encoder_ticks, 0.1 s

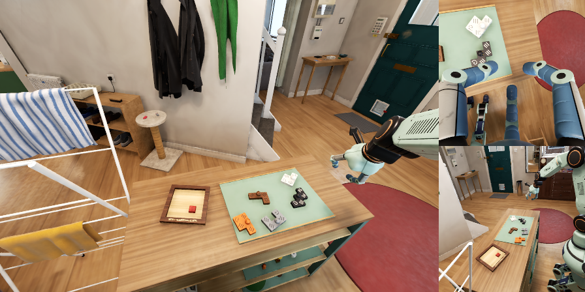R joints 29 6 110 15 27 78, 473 -243 1093, 46 -18 -87, -45 -89 -5, 41, tips 0 -32 147, 23 13 147, -23 13 147. Torso joints 270. Base. Camera 58 208 1532, 78 -2 -62, -2 -100 0
2379,2118,3302,2221,2361,2939,41,0,-32,147,23,13,147,-23,13,147,270,0,0,2048

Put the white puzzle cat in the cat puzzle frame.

2323,2204,3222,2133,2387,3030,26,0,-26,146,17,10,144,-18,10,144,270,0,0,2048
